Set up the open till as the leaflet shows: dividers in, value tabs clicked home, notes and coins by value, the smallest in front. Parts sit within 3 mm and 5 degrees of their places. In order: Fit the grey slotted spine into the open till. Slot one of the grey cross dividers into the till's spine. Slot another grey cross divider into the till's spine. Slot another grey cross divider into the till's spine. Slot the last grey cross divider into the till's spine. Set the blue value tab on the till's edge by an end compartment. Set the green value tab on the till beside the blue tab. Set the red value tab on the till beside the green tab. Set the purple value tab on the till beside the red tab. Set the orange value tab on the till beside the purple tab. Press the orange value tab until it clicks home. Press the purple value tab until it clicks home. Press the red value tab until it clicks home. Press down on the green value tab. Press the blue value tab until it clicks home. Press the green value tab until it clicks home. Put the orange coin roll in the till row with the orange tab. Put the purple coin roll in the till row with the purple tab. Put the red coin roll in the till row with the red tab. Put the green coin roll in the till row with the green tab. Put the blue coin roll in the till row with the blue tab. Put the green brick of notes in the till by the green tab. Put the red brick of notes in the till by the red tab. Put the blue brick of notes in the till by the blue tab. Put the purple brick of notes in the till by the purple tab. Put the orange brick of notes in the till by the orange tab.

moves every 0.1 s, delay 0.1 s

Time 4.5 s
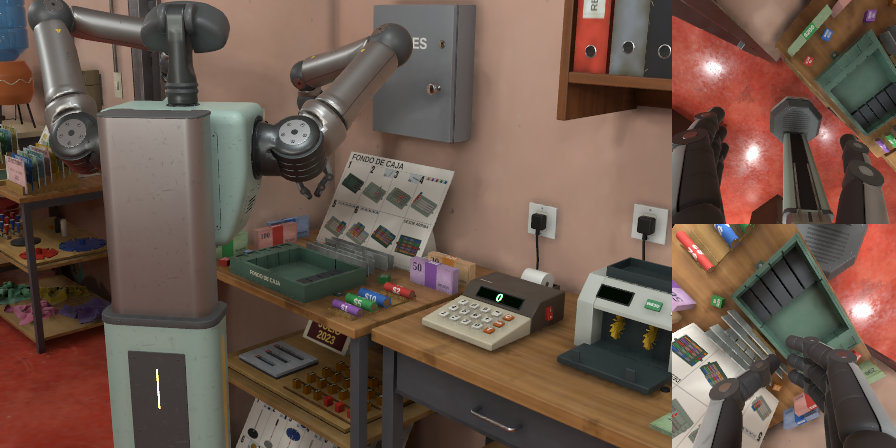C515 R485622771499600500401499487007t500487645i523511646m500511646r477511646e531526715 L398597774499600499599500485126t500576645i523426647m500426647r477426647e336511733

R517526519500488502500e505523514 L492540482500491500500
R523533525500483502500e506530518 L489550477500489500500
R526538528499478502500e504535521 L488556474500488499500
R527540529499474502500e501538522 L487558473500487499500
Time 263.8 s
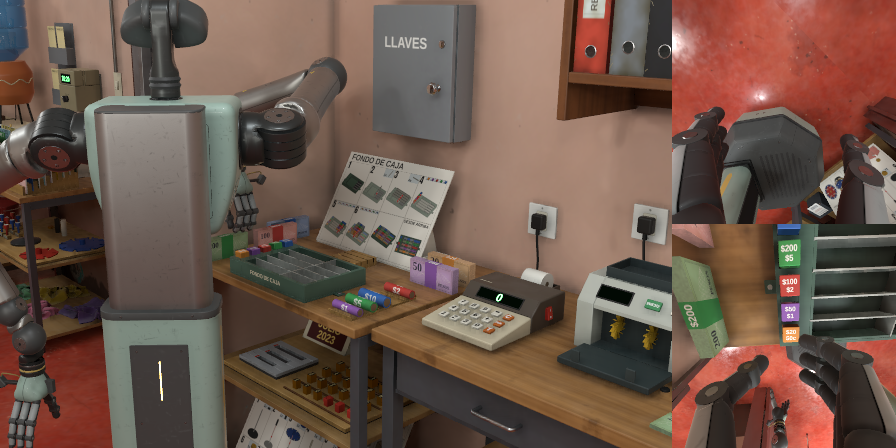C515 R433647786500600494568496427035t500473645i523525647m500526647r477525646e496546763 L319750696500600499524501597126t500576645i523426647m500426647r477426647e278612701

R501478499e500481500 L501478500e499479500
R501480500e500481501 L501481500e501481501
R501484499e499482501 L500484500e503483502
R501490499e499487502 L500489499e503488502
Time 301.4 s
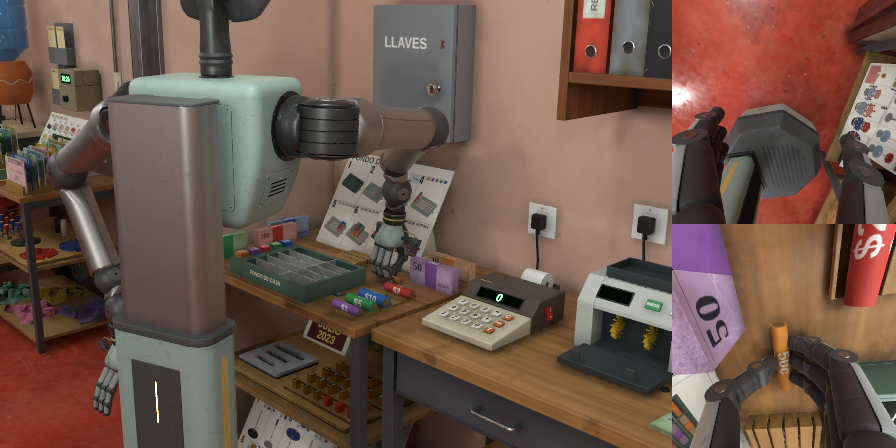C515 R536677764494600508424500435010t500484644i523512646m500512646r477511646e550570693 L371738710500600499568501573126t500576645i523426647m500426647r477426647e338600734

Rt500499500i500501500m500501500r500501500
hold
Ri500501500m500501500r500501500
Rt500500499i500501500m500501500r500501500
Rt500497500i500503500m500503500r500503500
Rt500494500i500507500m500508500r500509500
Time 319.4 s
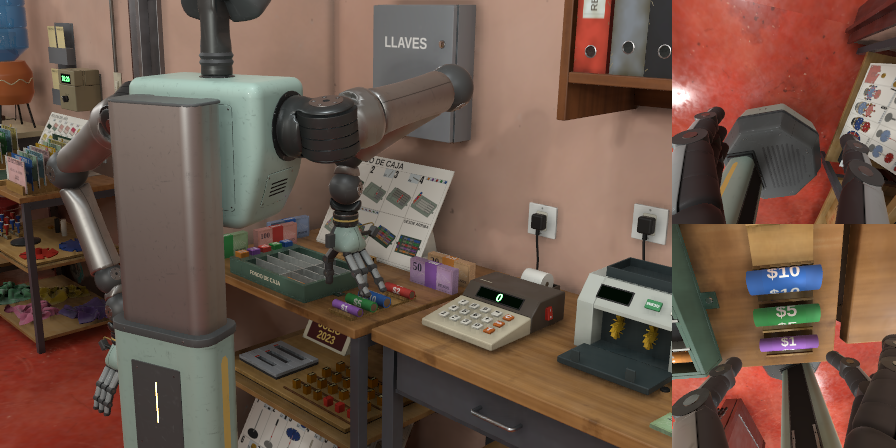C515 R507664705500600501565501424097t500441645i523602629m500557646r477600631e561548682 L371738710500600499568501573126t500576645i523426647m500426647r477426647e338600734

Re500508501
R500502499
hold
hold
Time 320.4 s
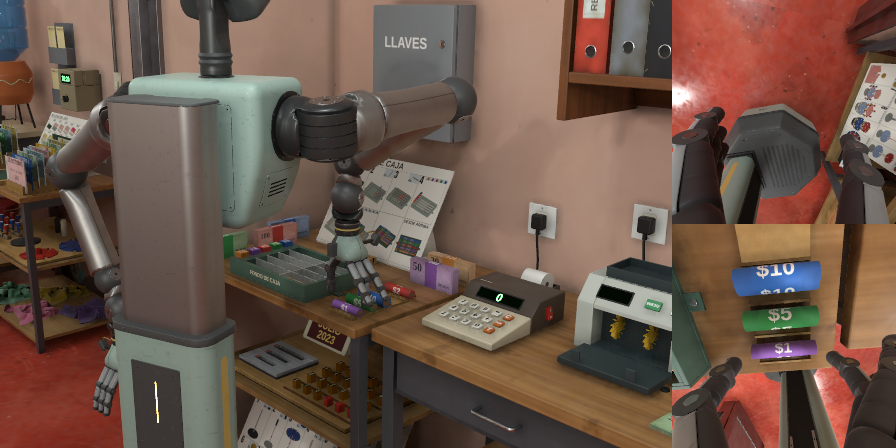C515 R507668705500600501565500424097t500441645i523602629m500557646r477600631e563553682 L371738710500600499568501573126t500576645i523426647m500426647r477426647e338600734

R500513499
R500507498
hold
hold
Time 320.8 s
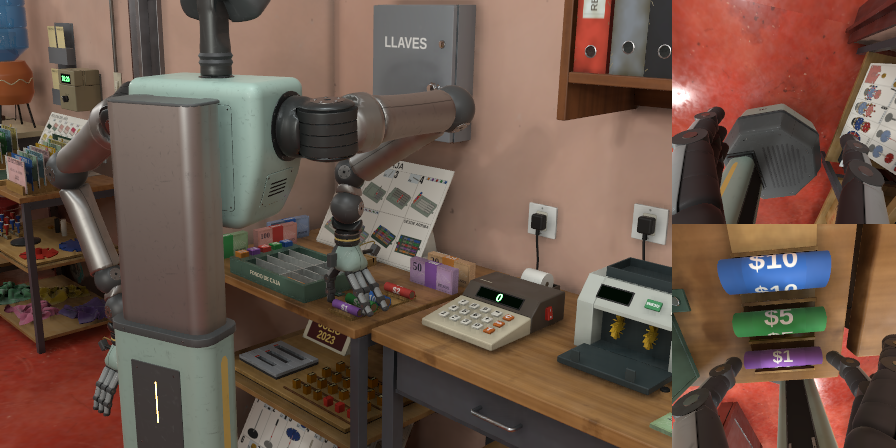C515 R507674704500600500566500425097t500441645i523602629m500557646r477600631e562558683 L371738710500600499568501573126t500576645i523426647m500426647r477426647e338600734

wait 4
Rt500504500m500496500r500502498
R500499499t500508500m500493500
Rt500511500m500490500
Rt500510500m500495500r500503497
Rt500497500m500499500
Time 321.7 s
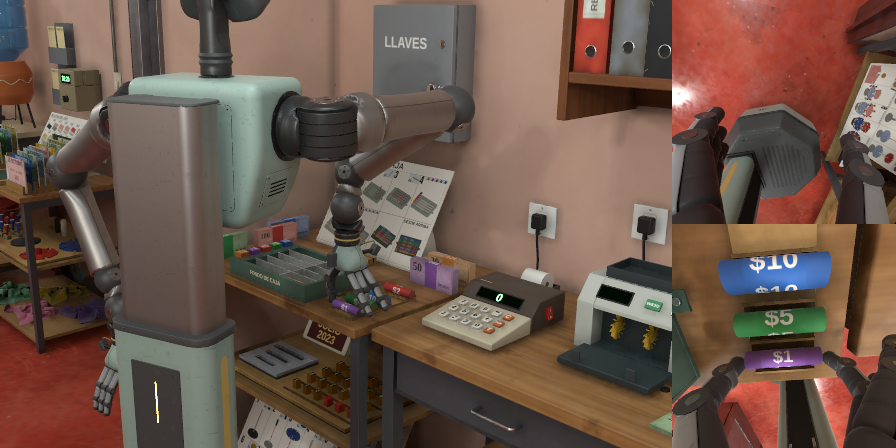C515 R507674704500600500566500425086t500447645i523602629m500551646r477599632e562557683 L371738710500600499568501573126t500576645i523426647m500426647r477426647e338600734

Rt500506501i500498502m500481500r500502498
Rt500518500i500494505m500463495r500499501
R500498499t500530497m500453489r500496503
R500493499t500531497i500494505m500456489r500494504
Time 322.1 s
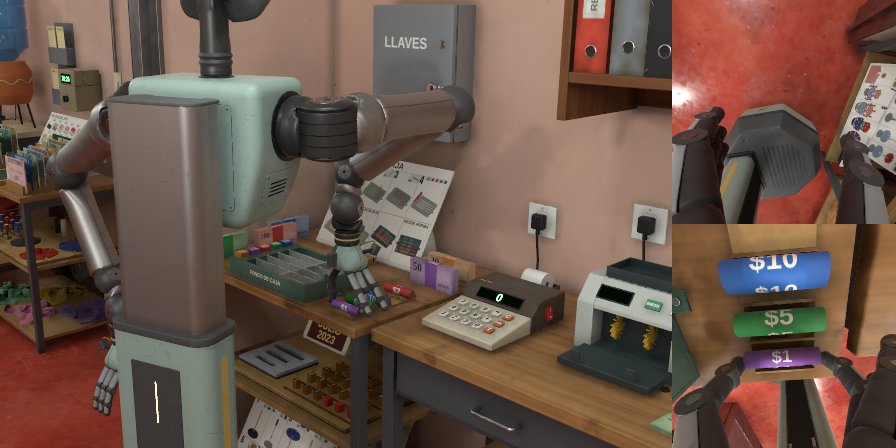C515 R507674704500600500566500425082t500446645i523601631m500547647r477598633e562557683 L371738710500600499568501573126t500576645i523426647m500426647r477426647e338600734

R499485502t500536495i500494505m500454487r500494504
R493474512i500493505r500493504
R485467523t500535495i500493505r500493504
R478471537t500533496i500494504m500455488r500493504
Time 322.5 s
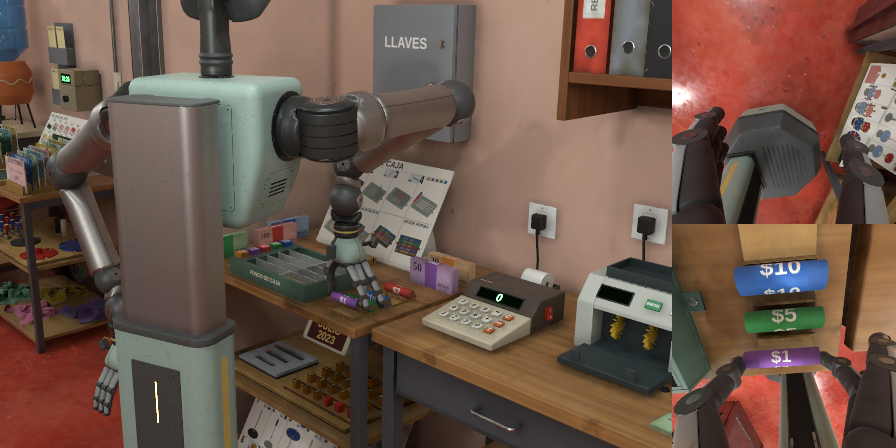C515 R507670706500600500566500425081t500447645i523594636m500546647r477592637e561553683 L371738710500600499568501573126t500576645i523426647m500426647r477426647e338600734

R472481547t500532496i500494504m500456488r500493504e468490528
R468489552t500531497m500456489r500493504e459495532
R469494552t500530497m500457489r500493503
R472498547r500495502
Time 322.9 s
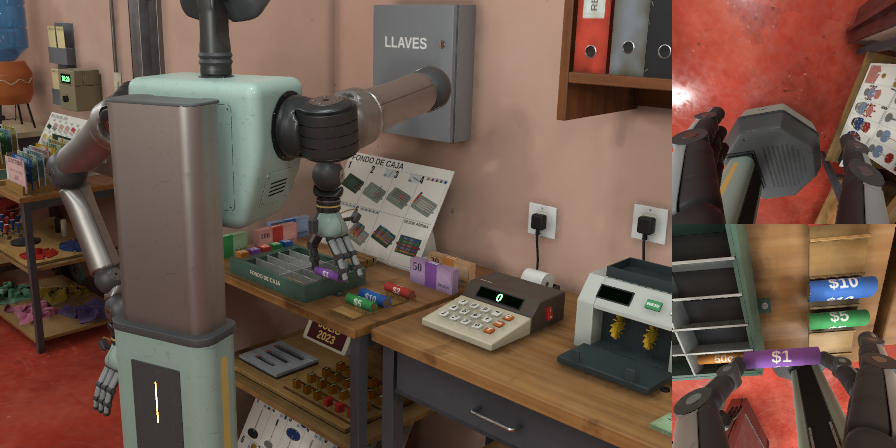C515 R496659723500600500566500425081t500448645i523587641m500546647r477584642e548548694 L371738710500600499568501573126t500576645i523426647m500426647r477426647e338600734

R476502540m500458490
R485506524
R494508509
R499505502t500532496m500456489
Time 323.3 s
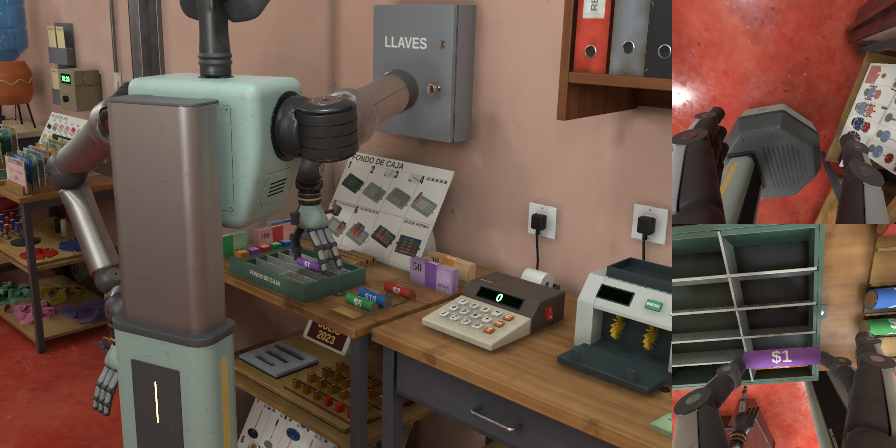C515 R484659743500600499566499425081t500448645i523585642m500546647r477578645e534551703 L370738710500600499568501573126t500576645i523426647m500426647r477426647e338600734

Rt500534495m500454487
hold
R501499498m500453487
hold
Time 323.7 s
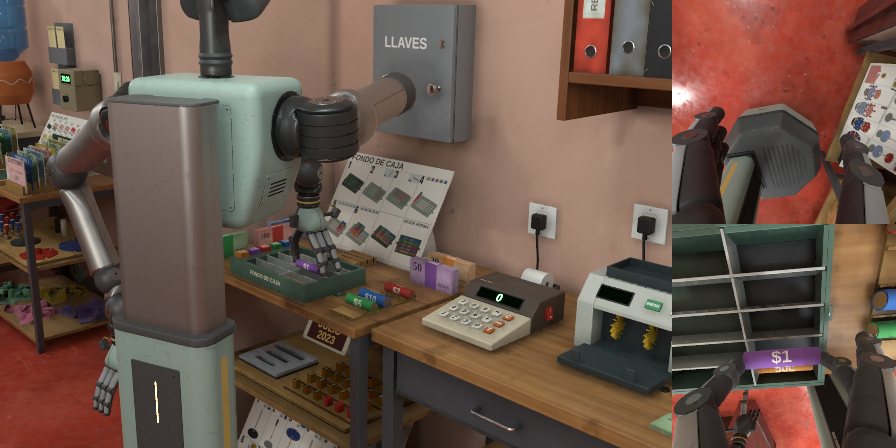C515 R483662744500600500566500425081t500448645i523585642m500546647r477578645e533552704 L371738710500600499568501573126t500576645i523426647m500426647r477426647e338600734

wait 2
R501504498
R502508497501501500500
R501508498
R501506499
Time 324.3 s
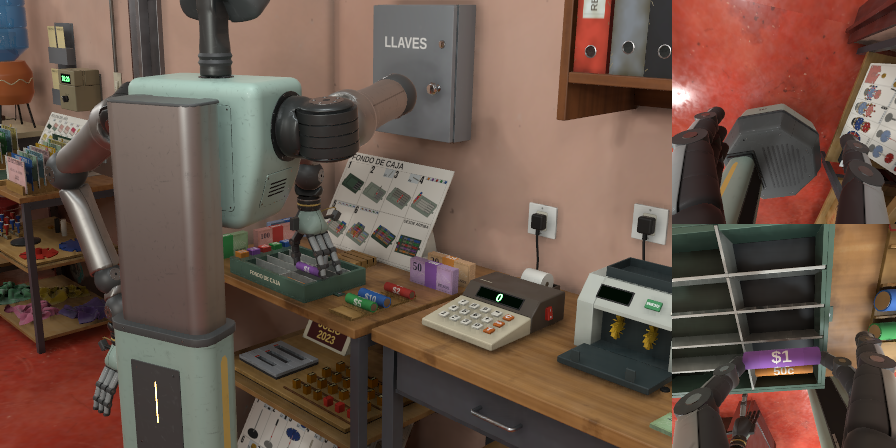C515 R484664744500600501565500424081t500448645i523585642m500546647r477578645e533553704 L371738710500600499568501573126t500576645i523426647m500426647r477426647e338600734

hold
R500500498
hold
hold
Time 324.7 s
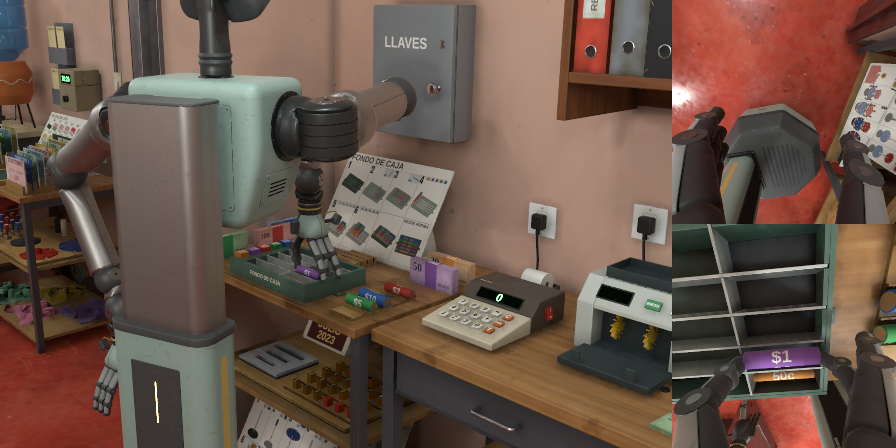C515 R484666744500600501565500424081t500448645i523585642m500546647r477578645e533555704 L371738710500600499568501573126t500576645i523426647m500426647r477426647e338600734

hold
Rt500517500m500475497
Rt500501500m500500501
Rt500499500m500501500
hold
Rt500499500m500499500
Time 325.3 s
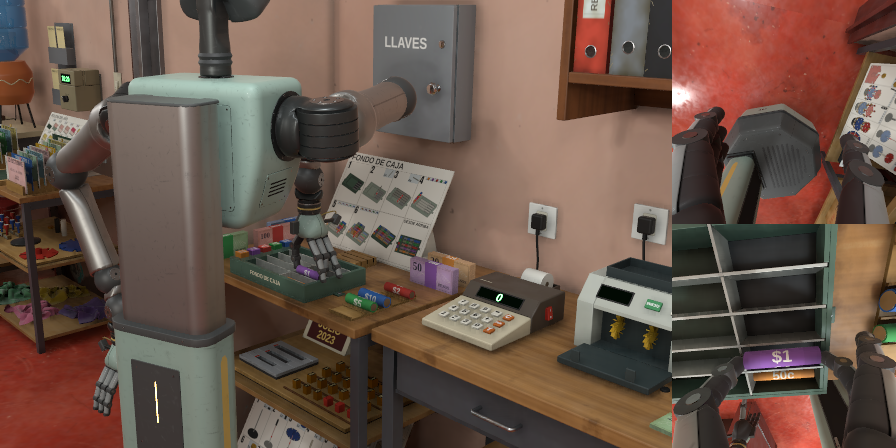C515 R484666744500600501565500424085t500446645i523585642m500549647r477578645e533555704 L371738710500600499568501573126t500576645i523426647m500426647r477426647e338600734

Rm500499500
R500498499t500494500i500509494m500507500r500511494
R500495499i500513491m500508500r500514492
R501493499i500512491m500507500r500518490
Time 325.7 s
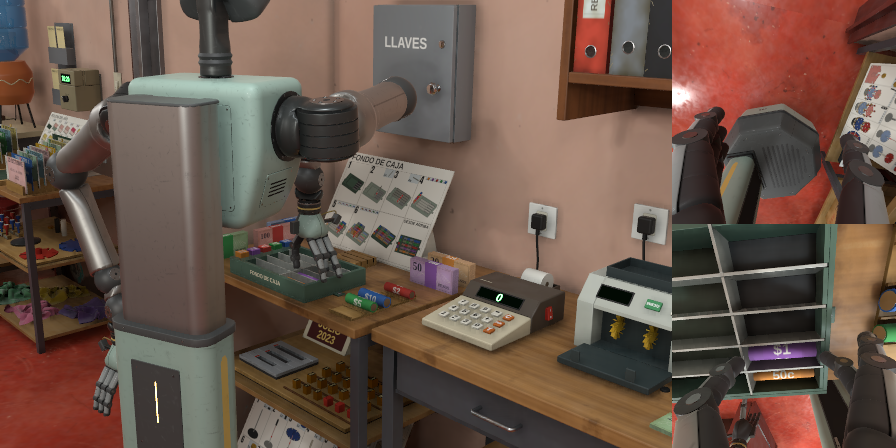C515 R484665744500600501565501424090t500443645i523589640m500551647r477583642e533554704 L371738710500600499568501573126t500576645i523426647m500426647r477426647e338600734

R501492499t500498500i500510492r500514491
R500494499t500499500i500504497r500510493
Rt500501500r500505495
R500499498t500502500i500504496
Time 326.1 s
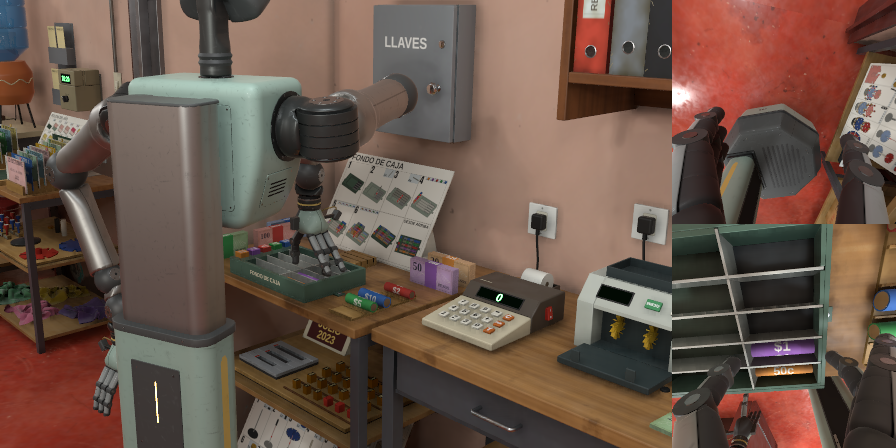C515 R484663744500600501565501424098t500440645i523599632m500556647r477599633e534553703 L371738710500600499568501573126t500576645i523426647m500426647r477426647e338600734

Rr500504496
Rr500504496
Rr500504496
hold
hold
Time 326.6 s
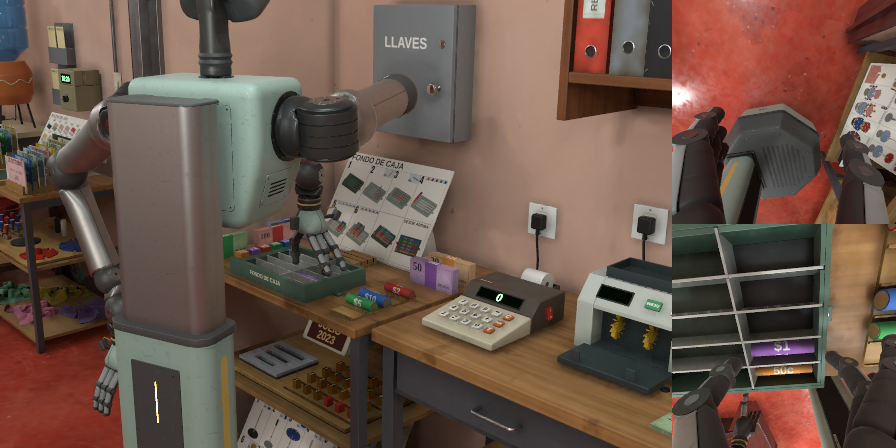C515 R484663744500600501565501424097t500441645i523602629m500556647r477598633e534553703 L371738710500600499568501573126t500576645i523426647m500426647r477426647e338600734

R510494497m500501500
R523490495r500504496
R539492492
R552497489
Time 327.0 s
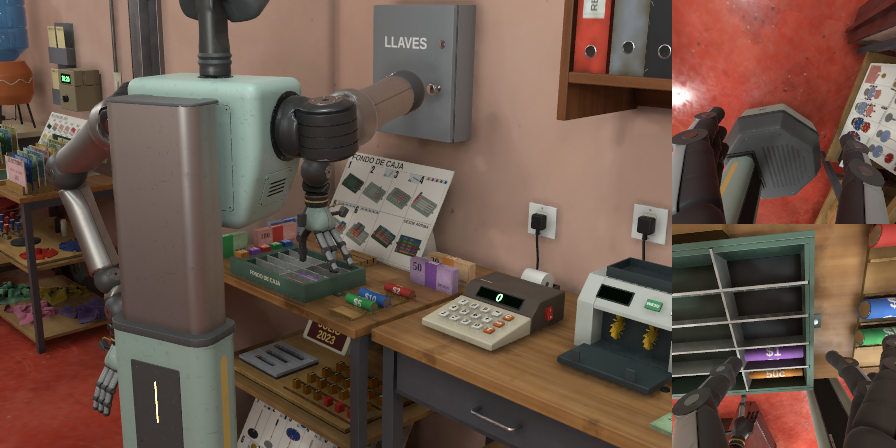C515 R489661743500600501565501424097t500441645i523602629m500556647r477598633e538551701 L370738710500600499568501573126t500576645i523426647m500426647r477426647e338600734

R560500488499499500500e534492476
R561503487r500506494e533493474
R560504488e531497473
R559506488r500504496e529501473
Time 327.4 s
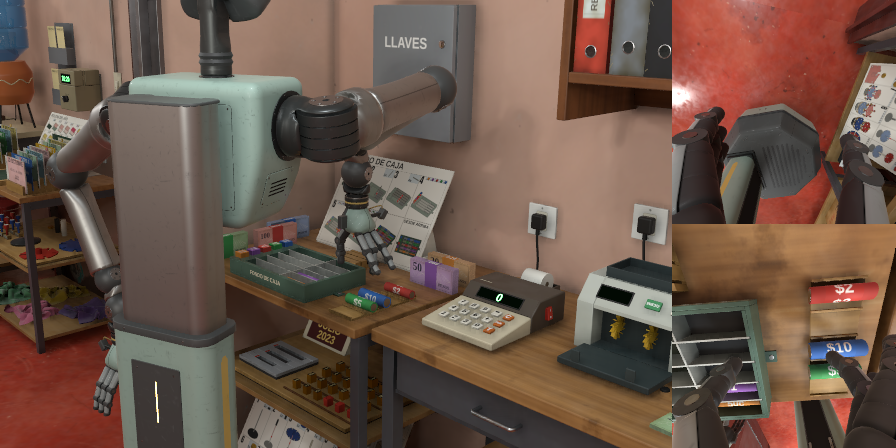C515 R513661739500600500566500425097t500441645i523602629m500556647r477598633e553548690 L371738710500600499568501573126t500576645i523426647m500426647r477426647e338600734

R555507488500500500500r500504496e523500476
R547509491e519507480
R529510494500499500500r500504496e513514487
R514510496e507513494
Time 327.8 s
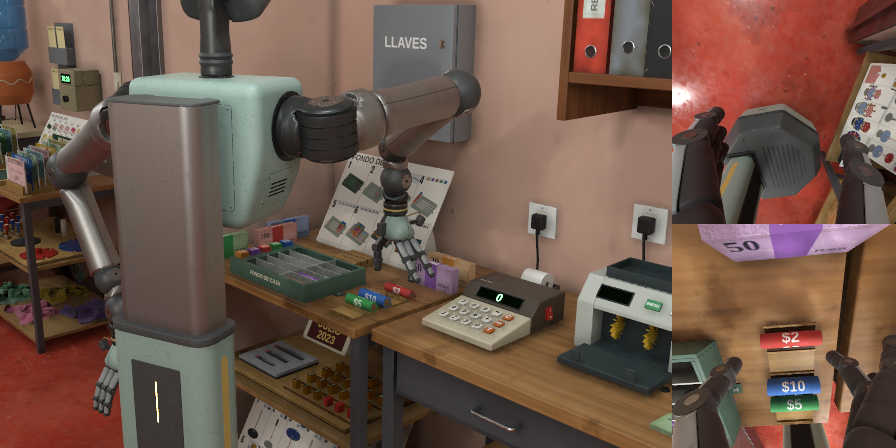C515 R539665734500600500566500425097t500442645i523602629m500556647r477598633e564549679 L371738710500600499568501573126t500576645i523426647m500426647r477426647e338600734

R504505498e502508499
R500501499
Rr500504496
R500499499
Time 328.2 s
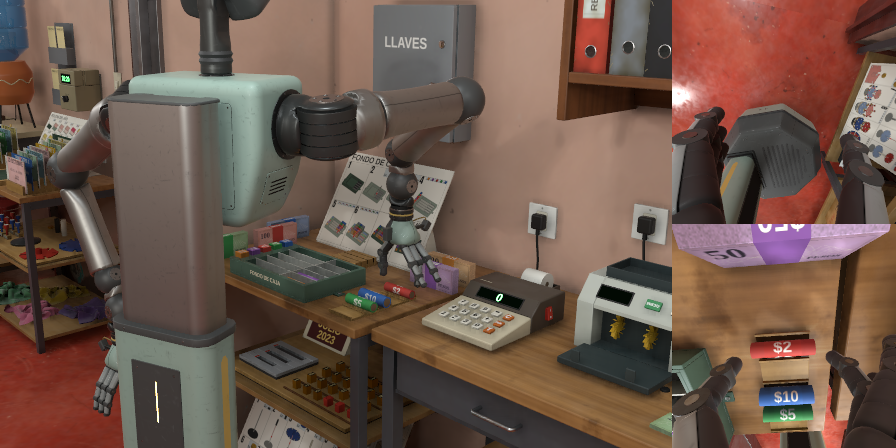C515 R541667733500600500567500425097t500442645i523602629m500556647r477598633e566552678 L371738710500600499568501573126t500576645i523426647m500426647r477426647e338600734

hold
hold
Rr500504496
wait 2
R499507499500501500500
R499514499500502500500r500504496
R500515499
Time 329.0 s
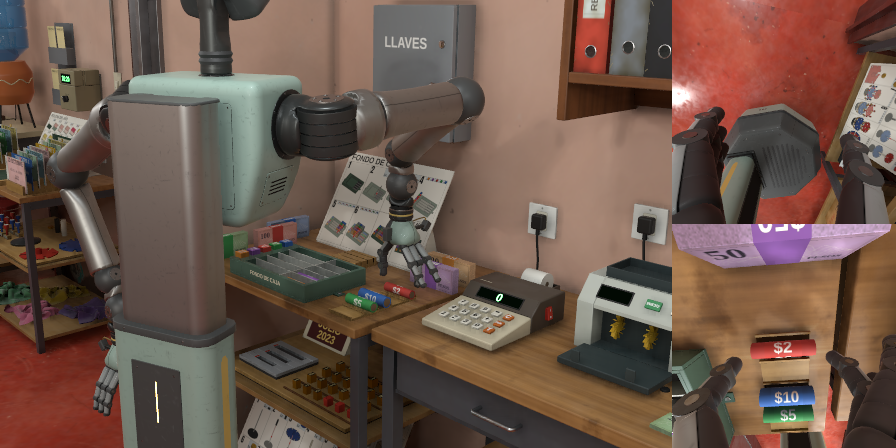C515 R541667733500600500566500425097t500442645i523602629m500556647r477598633e566553678 L371738710500600499568501573126t500576645i523426647m500426647r477426647e338600734

R501512499
R500507498
Rr500504496
hold
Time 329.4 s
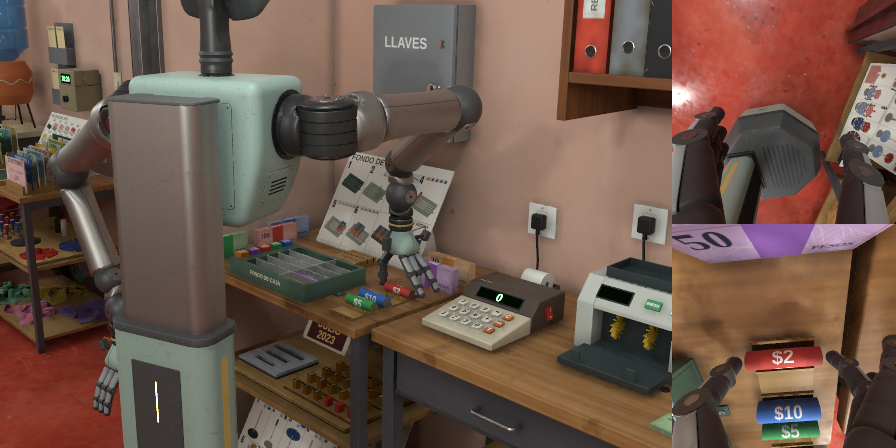C515 R541674733500600500565500424097t500442645i523602629m500556647r477597634e565557679 L371738710500600499568501573126t500576645i523426647m500426647r477426647e338600734

R500500499
hold
Rr500504497
hold
